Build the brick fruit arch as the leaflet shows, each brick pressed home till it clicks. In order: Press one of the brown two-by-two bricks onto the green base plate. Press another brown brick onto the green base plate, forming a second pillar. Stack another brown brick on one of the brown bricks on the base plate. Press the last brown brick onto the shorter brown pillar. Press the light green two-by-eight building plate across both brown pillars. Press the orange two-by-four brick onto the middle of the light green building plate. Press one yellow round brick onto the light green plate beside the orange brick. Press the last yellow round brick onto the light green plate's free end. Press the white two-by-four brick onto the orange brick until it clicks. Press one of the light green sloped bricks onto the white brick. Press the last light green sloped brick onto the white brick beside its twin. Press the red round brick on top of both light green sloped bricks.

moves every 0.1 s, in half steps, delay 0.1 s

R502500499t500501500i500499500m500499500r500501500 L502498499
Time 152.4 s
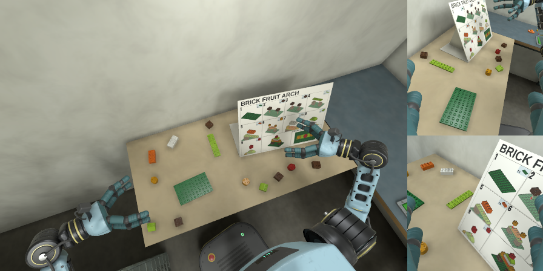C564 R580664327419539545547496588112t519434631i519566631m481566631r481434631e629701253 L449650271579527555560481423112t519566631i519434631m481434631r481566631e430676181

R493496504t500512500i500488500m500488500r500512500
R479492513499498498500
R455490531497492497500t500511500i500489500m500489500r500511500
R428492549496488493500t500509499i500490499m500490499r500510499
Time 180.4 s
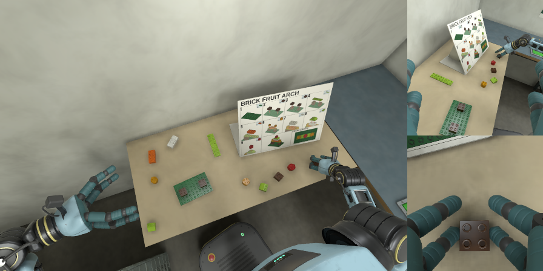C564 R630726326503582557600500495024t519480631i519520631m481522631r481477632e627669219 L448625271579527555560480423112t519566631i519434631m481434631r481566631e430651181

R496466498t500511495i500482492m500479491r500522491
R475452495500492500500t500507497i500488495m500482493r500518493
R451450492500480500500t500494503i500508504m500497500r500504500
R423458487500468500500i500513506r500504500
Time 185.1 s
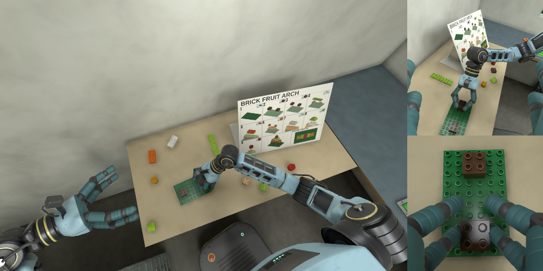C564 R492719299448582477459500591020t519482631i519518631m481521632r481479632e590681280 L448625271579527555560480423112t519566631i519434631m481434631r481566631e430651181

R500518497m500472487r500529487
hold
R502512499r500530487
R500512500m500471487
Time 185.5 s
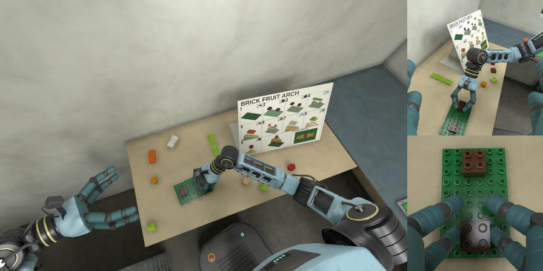C564 R492720299448582477459500591020t519482631i519518631m481521631r481479631e590681280 L449625271579527555560480423112t519566631i519434631m481434631r481566631e430651181

hold
Rm500470487r500531486
Rt500494500i500506500m500476489r500526488
R502504499t500482500i500518500m500488494r500513493
R502498499t500471500i500529500m500503499r500499498
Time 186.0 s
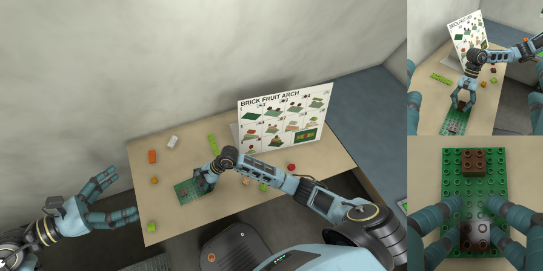C564 R492720299448582477459500591025t519479632i519520631m481520631r481479631e590681281 L449625271579527555560480423112t519566631i519434631m481434631r481566631e430651181

R502494499m500508499r500494499
R502488499m500513500r500489500
R504476499t500495499i500508499m500517501r500486501
R510464499m500519501r500481501e504498502
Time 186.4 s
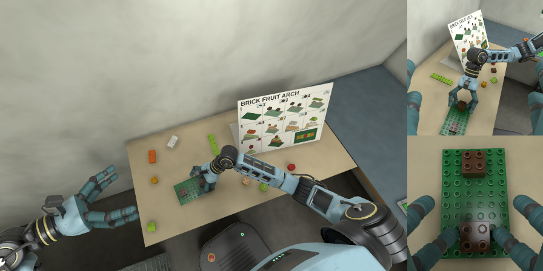C564 R492719299448582477459500591077t519453632i519546631m481529630r481472630e590681281 L448625271579527555560480423112t519566631i519434631m481434631r481566631e430651181

R533464501500508500500m500516501r500483501e527502495
R559470504500516500500m500511500r500487500e554504486
R589482508500528500500e584504472
R608492510500538500500e605500460
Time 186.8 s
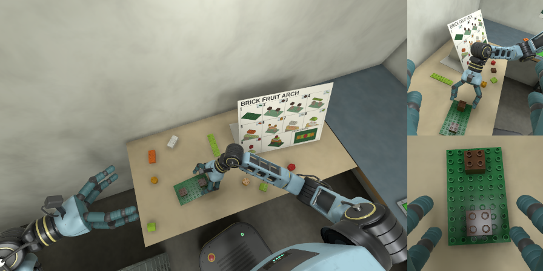C564 R499713300446582481466500594080t519452631i519548631m481547631r481454631e598681279 L448625271579527555560480423112t519566631i519434631m481434631r481566631e430651181

R620500510500544497500e613494450
R624504512500546497500e614486442
R622506513500548497500e610478437
R622508513500548497500e604470431
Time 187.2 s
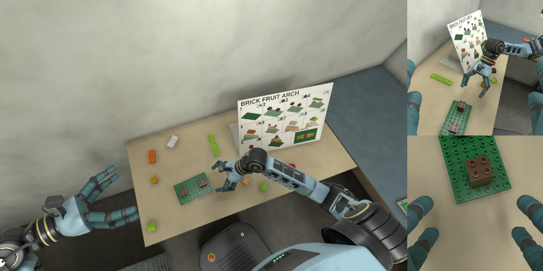C564 R516713302444582493488500599080t519452631i519548631m481547631r481452631e612681273 L448625271579527555560480422112t519566631i519434631m481434631r481566631e430651181

R624508512500550497500e598464426
R624508512500550497500e590458420
R624508512500550497500e580454415
R624508512500548497500e568452410
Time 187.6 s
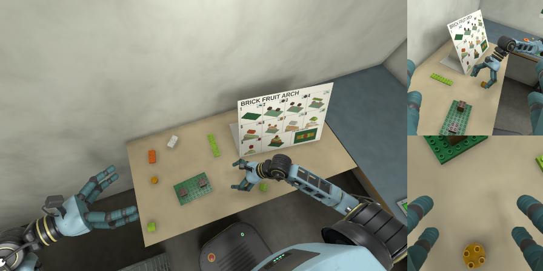C564 R538714305445583510519500598080t519452631i519548631m481548631r481452631e632673257 L448625271579527555560480422112t519566631i519434631m481434631r481566631e430651181

R627508512500548497500e555452405
R627508512499550496500
R627508512499550496500
R627508512499550496500
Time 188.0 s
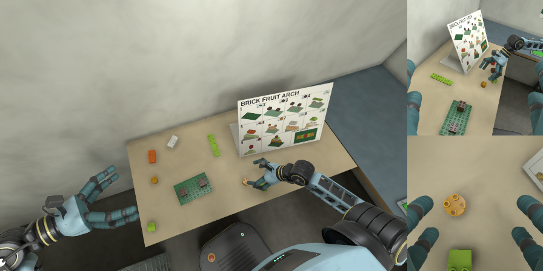C564 R556715307450584522541501591080t519452631i519548631m481548631r481452631e640667245 L448625271579527555560480423112t519566631i519434631m481434631r481566631e430651181

R624510512500548497500
R617510510500546497500
R594516508500538497500
R568518505500528497500
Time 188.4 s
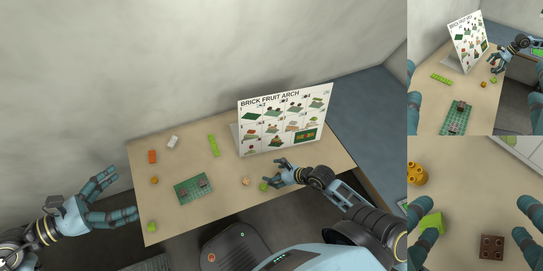C564 R575717309458584534564501577080t519452631i519548631m481548631r481452631e643660231 L449625271579527555560480423112t519566631i519434631m481434631r481566631e430651181

R539516503e488500474
hold
hold
hold
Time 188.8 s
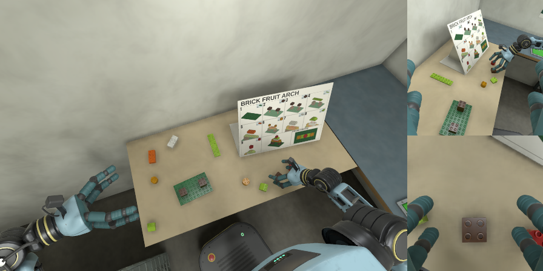C564 R582719310462585537570500571080t519452631i519548631m481548631r481452631e642658225 L448625271579527555560480423112t519566631i519434631m481434631r481566631e430651181

hold
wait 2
Re508492506
Re521480519
Re533470529
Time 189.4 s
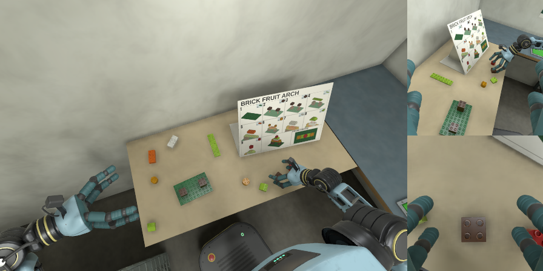C564 R582719310462585538570500571080t519452631i519548631m481548631r481452631e642659225 L448625271579527555560480423112t519566631i519434631m481434631r481566631e430651181

hold
Re518482518
hold
hold
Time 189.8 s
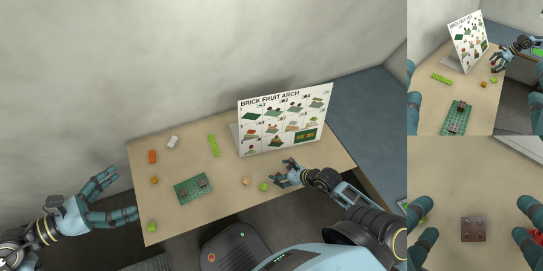C564 R582719310462585537570500571080t519452631i519548631m481548631r481452631e646655229 L449625271579527555560480423112t519566631i519434631m481434631r481566631e430651181

hold
hold
R499518498t500512500i500487500m500488500r500513500e485518495
R494536500499500498500e472534489
R494542500t500512500i500487500m500488500r500512500e471536491
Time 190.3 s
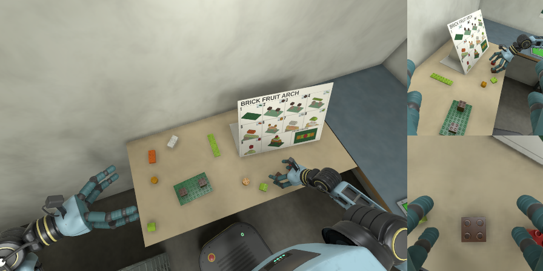C564 R582720310462585537570500571077t519454631i519547631m481546631r481454631e646654229 L449625271579527555560480423112t519566631i519434631m481434631r481566631e430651181

R496534498t500512500i500488500m500488500r500512500e479526494
R499520498t500512500i500488500m500488500r500512500
Rt500512500i500488500m500488500r500512500
Rt500512500i500488500m500488500r500512500
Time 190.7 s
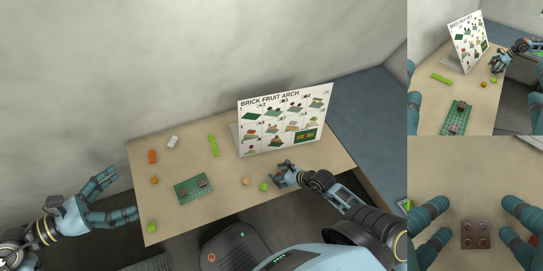C564 R581726311463585537570500571045t519470631i519531631m481531631r481469631e642659228 L448625271579527555560480423112t519566631i519434631m481434631r481566631e430651181

Rt500503499i500495499m500495499r500505499
Rt500511497i500483495m500483495r500517495
R502496499t500503499i500496499m500495499r500505499
R500480497t500512497i500484495m500482494r500518494
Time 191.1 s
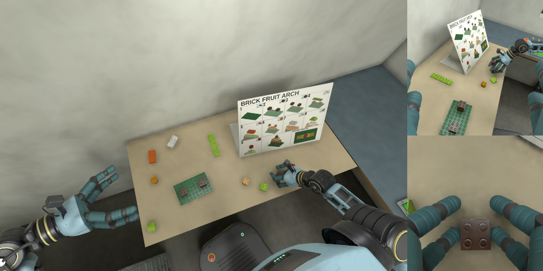C564 R581726311463585537570500571025t519480630i519520630m481522631r481478631e642660228 L448625271579527555560480423112t519566631i519434631m481434631r481566631e430651181

R496460498500498500500t500515494i500479490m500471487r500529487
R475438495501490502500t500516493i500478489m500469486r500530486
R448428489500480500500t500507497i500489495m500475489r500525489
R413438485500470500500t500489505i500514507m500497501r500503501
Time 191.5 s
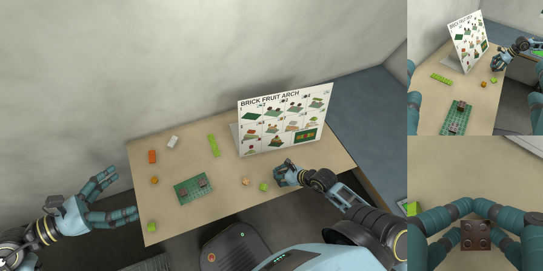C564 R580721310462585536569500572000t519493626i519504625m481521631r481479631e643658229 L449625271579527555560480423112t519566631i519434631m481434631r481566631e430651181

R387456479500462500500t500488505i500515507m500496501
R368474476500458500500t500490504r500504501
R362484474500456503500t500496501i500507502m500494499r500506499
R359490474500456503500m500493498r500507498
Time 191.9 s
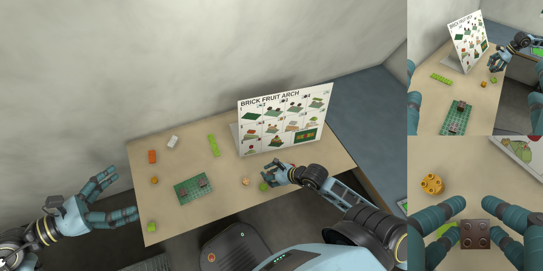C564 R563713307456585529555500584017t519483631i519516631m481522632r481478632e643662239 L449625271579527555560480423112t519566631i519434631m481434631r481566631e430651181

R360494473498456501500m500492498r500508498
R360496473500456500500r500508498
R359494474498456501500m500491498r500509498e402560592
R357494472500456503500m500490497r500510497e388558578
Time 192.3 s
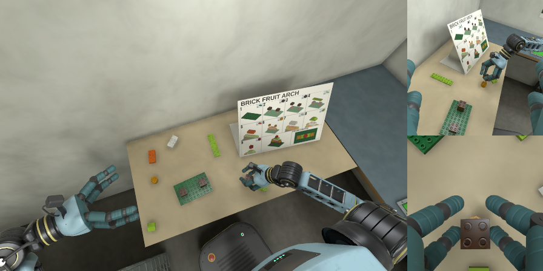C564 R540712303451585517533500594020t519482631i519518631m481522632r481478632e634672257 L449625271579527555560480423112t519566631i519434631m481434631r481566631e430651181

R356494474500454503500e377552569
R355494472500454503500m500489497r500511497e370540564
R355492472500454503500r500512496e364528559
R355492472500454503500m500488496e361516553
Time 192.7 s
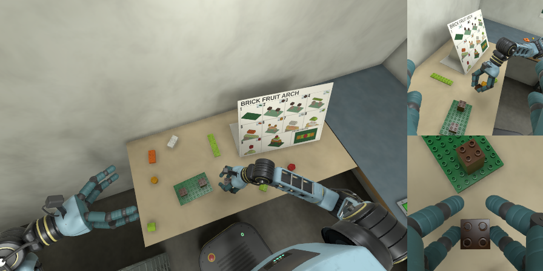C564 R517711298448585505509500600020t519482631i519518631m481522632r481478632e615680269 L448625271579527555560480423112t519566631i519434631m481434631r481566631e430651181

R355492472498454501500m500487496r500513496e359506548
R356494471498454501500r500513496e358494543
R356496471500456503500m500486495r500514495e358482538
R366506473501458502500e368474527
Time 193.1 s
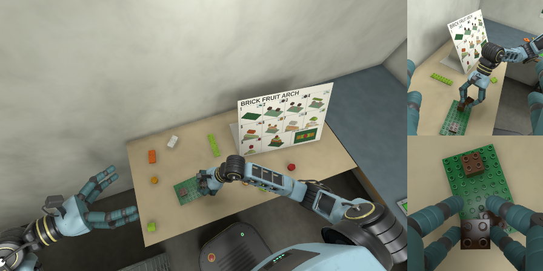C564 R493710294449585491484501599020t519482631i519518631m481521632r481479632e593682277 L448625271579527555560480423112t519566631i519434631m481434631r481566631e430651181

R381518476501462502500m500485495r500515495e381470518
R418532481500470503500m500484495e416478506
R453540488500480503500r500516494
R481532493m500483494r500517494
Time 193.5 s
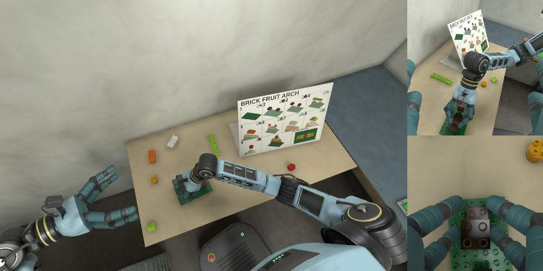C564 R473713290452585480463501593020t519482631i519518631m481521632r481479632e573678281 L448625271579527555560480423112t519566631i519434631m481434631r481566631e430651181

R495518497
Rm500482494r500518494
Rm500482493r500518493
Rm500481493r500519493
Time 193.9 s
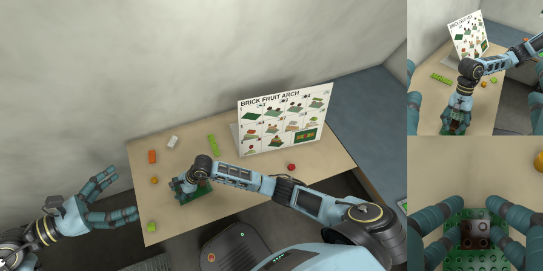C564 R470717289452585478459501591020t519482631i519518631m481521632r481479632e571678281 L448625271579527555560480423112t519566631i519434631m481434631r481566631e430651181

hold
Rm500480493r500520493
R503498500500498500500m500480492r500520492
R503502500m500479492
R503504500r500521492
R502508499m500478491
